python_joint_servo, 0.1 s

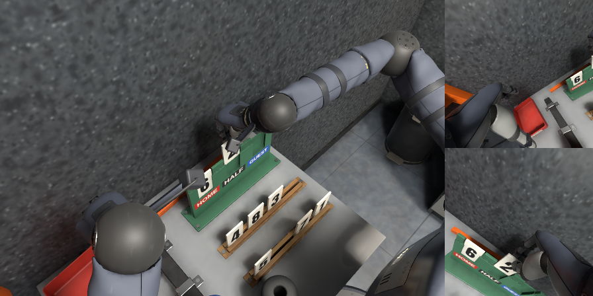R joints 106 21 -93 101 -117 83 -98, 570 -8 238, 10 -1 -100, 100 1 10, 0, tips 15 37 124, 23 52 126, 6 52 125, -10 43 56, -22 42 51. L joints 115 67 -72 110 88 -99 42, 470 317 389, 0 0 -100, -100 0 0, 96, tips 15 12 123, 21 -106 124, 4 -106 125, -13 -107 122, -28 -104 102. Torso joints 634. Camera 192 347 927, 44 -38 -81, -70 -71 -5
right.servo_j([1.850, 0.362, -1.629, 1.763, -2.042, 1.448, -1.708])
right.gripper.move(0.000)
right.move_thumb(0.015, 0.037, 0.124)
right.move_index(0.023, 0.052, 0.126)
right.move_middle(0.006, 0.052, 0.125)
right.move_ring(-0.010, 0.043, 0.056)
right.move_little(-0.022, 0.042, 0.051)
left.servo_j([2.014, 1.168, -1.253, 1.913, 1.540, -1.720, 0.730])
left.gripper.move(0.096)
left.move_thumb(0.015, 0.012, 0.123)
left.move_index(0.021, -0.106, 0.124)
left.move_middle(0.004, -0.106, 0.125)
left.move_ring(-0.013, -0.107, 0.122)
left.move_little(-0.028, -0.104, 0.102)
torso.move(0.634)

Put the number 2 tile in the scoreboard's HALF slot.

right.servo_j([1.831, 0.372, -1.640, 1.779, -2.069, 1.431, -1.688])
right.move_thumb(0.017, 0.052, 0.118)
right.move_index(0.021, 0.044, 0.122)
right.move_middle(0.005, 0.044, 0.121)
left.servo_j([2.014, 1.166, -1.253, 1.912, 1.539, -1.721, 0.731])
